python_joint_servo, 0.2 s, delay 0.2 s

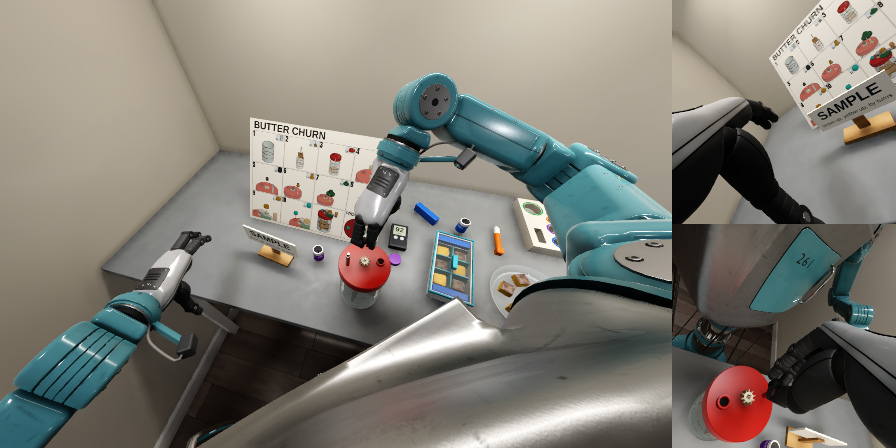R joints 55 61 -42 128 114 -87 -52, 288 -194 235, 1 3 -100, -43 90 2, 6, tips 15 34 124, 24 55 126, 7 55 125. L joints 22 45 -46 137 5 -63 47, 419 120 142, 37 -16 -91, -84 36 -41, 96, tips 16 25 116, 21 -119 116, 4 -119 117. Torso joints 399. Base. Head -27 51. Camera 108 -34 569, 56 -28 -78, -45 -89 0
right.servo_j([0.958, 1.067, -0.735, 2.241, 1.989, -1.519, -0.910])
right.gripper.move(0.006)
right.move_thumb(0.015, 0.034, 0.124)
right.move_index(0.024, 0.055, 0.126)
right.move_middle(0.007, 0.055, 0.125)
left.servo_j([0.385, 0.790, -0.801, 2.399, 0.092, -1.091, 0.812])
left.gripper.move(0.096)
left.move_thumb(0.016, 0.025, 0.116)
left.move_index(0.021, -0.119, 0.116)
left.move_middle(0.004, -0.119, 0.117)
torso.move(0.399)
base.move(0.000, 0.000, 0.000)
head.move(-0.463, 0.898)

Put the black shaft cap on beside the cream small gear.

right.servo_j([0.908, 1.052, -0.781, 2.228, 1.911, -1.504, -0.928])
right.gripper.move(0.000)
right.move_thumb(0.016, 0.044, 0.121)
right.move_index(0.023, 0.048, 0.123)
right.move_middle(0.006, 0.051, 0.123)
left.servo_j([0.384, 0.791, -0.801, 2.398, 0.092, -1.089, 0.813])
left.move_thumb(0.015, 0.026, 0.115)
left.move_index(0.021, -0.120, 0.116)
